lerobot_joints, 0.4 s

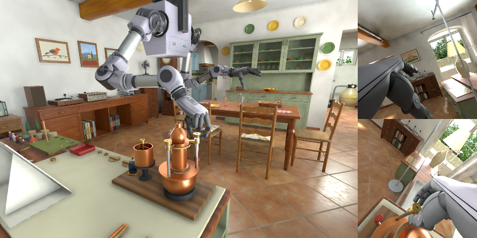R joints -19 38 116 24 -56 19, 402 -416 263, 0 -1 -100, 100 0 0, 30, tips 15 25 124, 22 69 125, 5 69 125, -11 40 65, -27 37 58. L joints -20 6 135 12 -35 12, 456 248 426, 66 -26 -71, -75 -13 -65, 96, tips 15 12 123, 26 -105 124, 5 -106 125, -16 -106 122, -40 -102 103. Torso joints 706. Base. Camera 659 -949 467, -51 82 -25, 85 53 -1
{"right_j1.pos": -19.3, "right_j2.pos": 38.2, "right_j3.pos": 115.7, "right_j4.pos": 24.1, "right_j5.pos": -56.2, "right_j6.pos": 18.7, "right_grip.pos": 31, "right_thumb_x.pos": 15.3, "right_thumb_y.pos": 24.7, "right_thumb_z.pos": 124.3, "right_index_x.pos": 22.5, "right_index_y.pos": 69.3, "right_index_z.pos": 125.3, "right_middle_x.pos": 5.0, "right_middle_y.pos": 69.3, "right_middle_z.pos": 125.2, "right_ring_x.pos": -11.3, "right_ring_y.pos": 40.1, "right_ring_z.pos": 64.6, "right_little_x.pos": -27.0, "right_little_y.pos": 37.4, "right_little_z.pos": 58.4, "left_j1.pos": -20.0, "left_j2.pos": 6.1, "left_j3.pos": 134.8, "left_j4.pos": 11.5, "left_j5.pos": -34.6, "left_j6.pos": 11.9, "left_grip.pos": 100, "left_thumb_x.pos": 15.0, "left_thumb_y.pos": 12.0, "left_thumb_z.pos": 123.1, "left_index_x.pos": 25.9, "left_index_y.pos": -105.4, "left_index_z.pos": 124.4, "left_middle_x.pos": 5.0, "left_middle_y.pos": -106.2, "left_middle_z.pos": 125.3, "left_ring_x.pos": -16.1, "left_ring_y.pos": -106.3, "left_ring_z.pos": 121.7, "left_little_x.pos": -39.7, "left_little_y.pos": -102.0, "left_little_z.pos": 103.2, "t1.pos": 706.0, "forward.pos": 0.0, "left.pos": 0.0, "turn_left.pos": 0.0}

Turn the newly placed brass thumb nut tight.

{"right_j1.pos": -10.5, "right_j2.pos": 51.0, "right_j3.pos": 105.1, "right_j4.pos": 75.2, "right_j5.pos": -61.7, "right_j6.pos": -45.7, "right_grip.pos": 31, "right_thumb_x.pos": 15.4, "right_thumb_y.pos": 24.6, "right_thumb_z.pos": 124.5, "right_index_x.pos": 22.1, "right_index_y.pos": 68.5, "right_index_z.pos": 125.3, "right_middle_x.pos": 5.0, "right_middle_y.pos": 69.4, "right_middle_z.pos": 125.2, "right_ring_x.pos": -11.3, "right_ring_y.pos": 40.1, "right_ring_z.pos": 66.1, "right_little_x.pos": -27.1, "right_little_y.pos": 37.4, "right_little_z.pos": 58.8, "left_j1.pos": -20.0, "left_j2.pos": 6.1, "left_j3.pos": 134.7, "left_j4.pos": 11.3, "left_j5.pos": -34.6, "left_j6.pos": 11.9, "left_grip.pos": 100, "left_thumb_x.pos": 15.0, "left_thumb_y.pos": 12.0, "left_thumb_z.pos": 123.1, "left_index_x.pos": 25.9, "left_index_y.pos": -105.4, "left_index_z.pos": 124.4, "left_middle_x.pos": 5.0, "left_middle_y.pos": -106.2, "left_middle_z.pos": 125.3, "left_ring_x.pos": -16.1, "left_ring_y.pos": -106.3, "left_ring_z.pos": 121.7, "left_little_x.pos": -39.7, "left_little_y.pos": -102.0, "left_little_z.pos": 103.2, "t1.pos": 705.9, "forward.pos": 0.0, "left.pos": 0.1, "turn_left.pos": 0.0}
